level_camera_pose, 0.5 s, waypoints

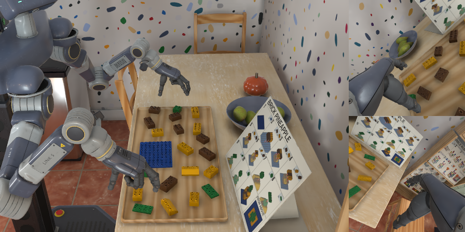R -124 740 819, 0 100 0, 100 0 1, 96, tips 15 -12 123, 23 106 124, 6 106 125, -10 40 66, -21 39 60. L -19 851 1521, 11 99 -2, -99 11 13, 96, tips 15 12 123, 23 -106 124, 6 -106 125, -10 -40 66, -21 -39 60. Base. Camera 1734, -1 54 84, 100 2 0
R469685455500600500600500501096t500500500i500500500m500500500r500500500l500500500 L495713630511599498401511513096t500500500i500500500m500500500r500500500l500500500 B500500500

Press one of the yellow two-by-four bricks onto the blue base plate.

L488719641500600500400500499096
